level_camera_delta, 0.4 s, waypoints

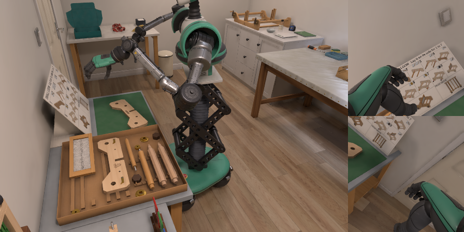R -319 605 1643, 0 100 -1, -92 0 -38, 77, tips 15 1 124, 21 93 126, 4 92 125, -12 93 121, -27 91 109. L -356 452 1053, -37 92 16, 92 33 22, 60, tips 15 -8 125, 21 -83 126, 4 -84 125, -13 -83 122, -27 -83 109. Base. Camera 750, 0 54 84, 100 0 0

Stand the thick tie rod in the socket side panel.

R500500500500500500499t500499500i500500500m500500500r500501500l499503498 L562503415497497483480t500487500i500508500m500508500r500508500l500508500 B500500500
